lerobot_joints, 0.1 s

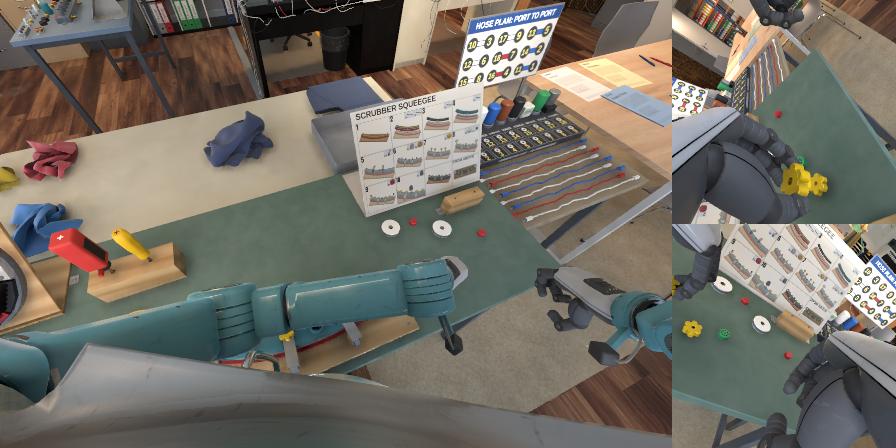R joints -31 54 12 132 39 -57 20, 321 -350 174, 0 0 -100, 99 17 0, 13, tips 17 27 106, 17 67 108, 7 44 74. L joints 33 -6 -73 90 1 -75 31, 346 -157 138, 14 8 -99, -70 71 -4, 19, tips 15 -29 125, 25 -65 126, 6 -61 124. Torso joints 475. Base. Camera 96 10 682, 57 8 -82, 14 -99 0
{"right_j1.pos": -31.4, "right_j2.pos": 54.2, "right_j3.pos": 12.2, "right_j4.pos": 132.0, "right_j5.pos": 39.0, "right_j6.pos": -56.7, "right_j7.pos": 20.3, "right_grip.pos": 14, "right_thumb_x.pos": 17.0, "right_thumb_y.pos": 27.1, "right_thumb_z.pos": 106.3, "right_index_x.pos": 17.3, "right_index_y.pos": 66.8, "right_index_z.pos": 107.7, "right_middle_x.pos": 6.6, "right_middle_y.pos": 43.5, "right_middle_z.pos": 73.7, "left_j1.pos": 32.6, "left_j2.pos": -6.4, "left_j3.pos": -73.5, "left_j4.pos": 90.4, "left_j5.pos": 0.6, "left_j6.pos": -75.1, "left_j7.pos": 31.2, "left_grip.pos": 20, "left_thumb_x.pos": 14.7, "left_thumb_y.pos": -28.6, "left_thumb_z.pos": 124.7, "left_index_x.pos": 25.1, "left_index_y.pos": -65.2, "left_index_z.pos": 126.2, "left_middle_x.pos": 5.5, "left_middle_y.pos": -61.0, "left_middle_z.pos": 124.3, "t1.pos": 475.4, "forward.pos": 0.0, "left.pos": 0.0, "turn_left.pos": 0.0}

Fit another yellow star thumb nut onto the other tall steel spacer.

{"right_j1.pos": -31.5, "right_j2.pos": 54.2, "right_j3.pos": 12.3, "right_j4.pos": 132.0, "right_j5.pos": 39.1, "right_j6.pos": -56.7, "right_j7.pos": 20.3, "right_grip.pos": 14, "right_thumb_x.pos": 17.4, "right_thumb_y.pos": 26.7, "right_thumb_z.pos": 106.4, "right_index_x.pos": 17.0, "right_index_y.pos": 66.7, "right_index_z.pos": 107.6, "right_middle_x.pos": 6.6, "right_middle_y.pos": 43.9, "right_middle_z.pos": 73.1, "left_j1.pos": 32.6, "left_j2.pos": -6.3, "left_j3.pos": -73.4, "left_j4.pos": 90.5, "left_j5.pos": 0.6, "left_j6.pos": -75.1, "left_j7.pos": 31.2, "left_grip.pos": 5, "left_thumb_x.pos": 16.8, "left_thumb_y.pos": -42.2, "left_thumb_z.pos": 121.4, "left_index_x.pos": 22.9, "left_index_y.pos": -54.2, "left_index_z.pos": 123.3, "left_middle_x.pos": 5.5, "left_middle_y.pos": -57.9, "left_middle_z.pos": 123.2, "t1.pos": 475.4, "forward.pos": -0.1, "left.pos": -0.1, "turn_left.pos": 0.1}
